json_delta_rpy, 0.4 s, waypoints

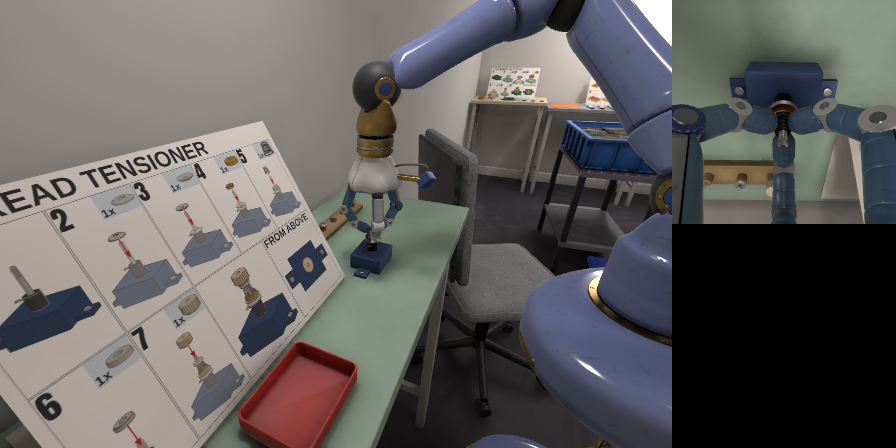R 461 -127 64, -1 0 -100, 74 67 -1, 11, tips 0 -15 132, 11 6 132, -11 6 132. Base. Camera 438 436 357, 14 -89 -44, -99 -15 -1

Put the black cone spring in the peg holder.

{"arm": {"position": {"x": 0.1, "y": 0.1, "z": 9.0}, "grip": 0.00, "thumb": {"thumb_x": 0.0, "thumb_y": 3.1, "thumb_z": -1.9}, "index": {"index_x": -6.4, "index_y": -2.7, "index_z": -4.3}, "middle": {"middle_x": 6.5, "middle_y": -3.5, "middle_z": -4.4}}, "base": {"forward": 0.1, "left": -0.2, "turn_left": 0.0}}
